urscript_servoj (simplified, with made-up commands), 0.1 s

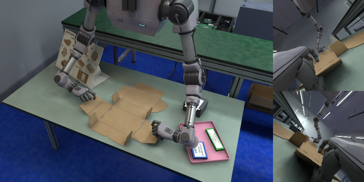R joints -16 26 67 108 -88 -127, 179 -237 40, 7 65 -76, 8 75 65, 28, tips 15 17 108, 24 76 109, 5 44 74, -11 40 66, -27 38 59. L joints -3 21 59 94 -98 -125, 224 221 40, -7 -65 -76, 8 76 -65, 28, tips 15 -17 108, 24 -76 110, 5 -43 74, -11 -40 66, -27 -38 59. Torso joints 657. Base. Camera 1083 508 1112, -69 -33 -65, -44 90 1
right: servoj([-0.2751, 0.4473, 1.1681, 1.8766, -1.5293, -2.2123])
right: rq_move(181)
right: set_thumb([0.015, 0.017, 0.108])
right: set_index([0.024, 0.076, 0.109])
right: set_middle([0.005, 0.044, 0.074])
right: set_ring([-0.011, 0.040, 0.066])
right: set_little([-0.027, 0.038, 0.059])
left: servoj([-0.0513, 0.3606, 1.0300, 1.6448, -1.7163, -2.1836])
left: rq_move(181)
left: set_thumb([0.015, -0.017, 0.108])
left: set_index([0.024, -0.076, 0.110])
left: set_middle([0.005, -0.043, 0.074])
left: set_ring([-0.011, -0.040, 0.066])
left: set_little([-0.027, -0.038, 0.059])
set_torso([0.657])
set_base([0.000, 0.000, 0.0000])

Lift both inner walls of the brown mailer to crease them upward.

right: servoj([-0.2569, 0.4418, 1.1307, 1.9229, -1.5834, -2.2265])
right: set_thumb([0.016, 0.017, 0.109])
right: set_index([0.023, 0.076, 0.109])
right: set_middle([0.005, 0.043, 0.074])
left: servoj([-0.0320, 0.3567, 0.9875, 1.6905, -1.7619, -2.1994])
left: rq_move(180)
left: set_thumb([0.016, -0.017, 0.109])
left: set_index([0.023, -0.076, 0.110])
set_base([0.000, 0.000, 0.0002])
